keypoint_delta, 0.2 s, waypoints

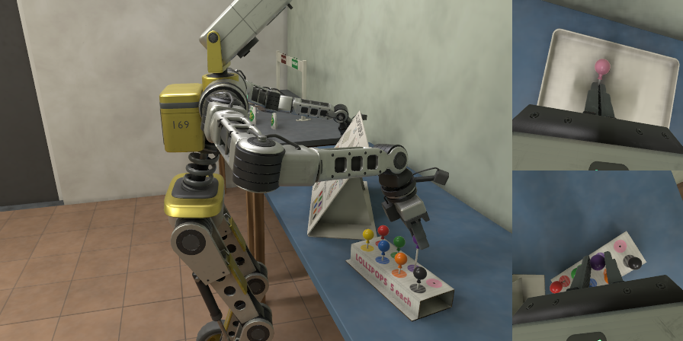R 347 484 804, 42 91 1, 3 0 -100, 25. L 424 590 1662, 47 88 10, 20 0 -98, 2. Base. Camera 610, -1 36 93, 100 2 0

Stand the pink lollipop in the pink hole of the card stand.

R500500500500500495500500504 L500500500499500504501500495 B500500500
